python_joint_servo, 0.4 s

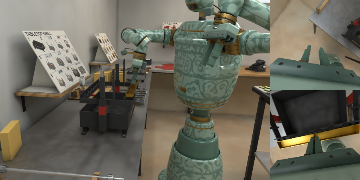R joints 98 15 -94 101 -134 110 81, 451 -25 223, 16 -9 -98, -51 -86 0, 4. L joints 77 90 -42 122 132 -118 -115, 397 432 388, 39 2 -92, -10 -99 -7, 28. Torso joints 342. Base. Camera 916 980 484, -41 -87 -27, -91 42 3
right.servo_j([1.716, 0.255, -1.643, 1.767, -2.346, 1.927, 1.422])
right.gripper.move(0.004)
left.servo_j([1.349, 1.566, -0.728, 2.123, 2.301, -2.063, -2.006])
left.gripper.move(0.028)
torso.move(0.342)
base.move(0.000, 0.000, 0.000)

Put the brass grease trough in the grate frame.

right.servo_j([1.670, 0.258, -1.669, 1.757, -2.381, 1.885, 1.437])
right.gripper.move(0.000)
